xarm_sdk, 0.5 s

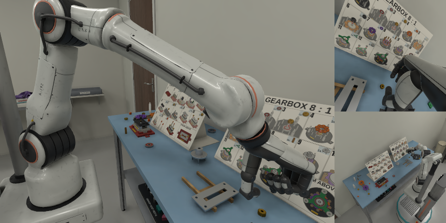R 549 -388 63, 1 0 -100, 98 -19 1, 18, tips 24 39 154, 24 95 156, 9 62 105, -14 57 94, -31 55 85. Base. Camera 163 -618 387, 43 86 -26, 89 -45 -1
arm.set_servo_cartesian([548.9, -388.4, 63.1, 179.5, -0.2, 79.1])
arm.set_gripper_position(112)
arm.move_thumb(24.4, 39.0, 154.3)
arm.move_index(24.2, 94.8, 156.5)
arm.move_middle(8.9, 61.7, 105.3)
arm.move_ring(-14.1, 57.0, 93.9)
arm.move_little(-30.6, 55.4, 85.0)
base.move(0.0, 0.0, 0.0)

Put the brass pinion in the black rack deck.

arm.set_servo_cartesian([549.8, -388.3, 14.8, 180.0, 0.2, 79.1])
arm.set_gripper_position(114)
arm.move_thumb(24.6, 38.8, 154.3)
arm.move_index(24.1, 94.2, 155.6)
arm.move_middle(8.8, 62.5, 105.6)
arm.move_ring(-14.1, 57.0, 94.5)
arm.move_little(-30.2, 55.2, 85.3)
base.move(0.0, -0.1, 0.0)
